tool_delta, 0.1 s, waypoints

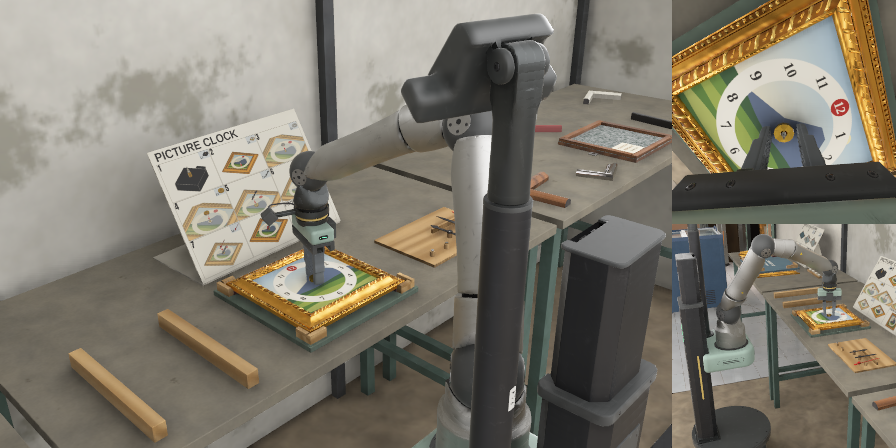R -66 718 1301, 0 100 0, -41 0 91, 31. Base. Camera 764, -1 42 91, 100 3 0

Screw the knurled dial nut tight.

R500500499500500441500 B500501500
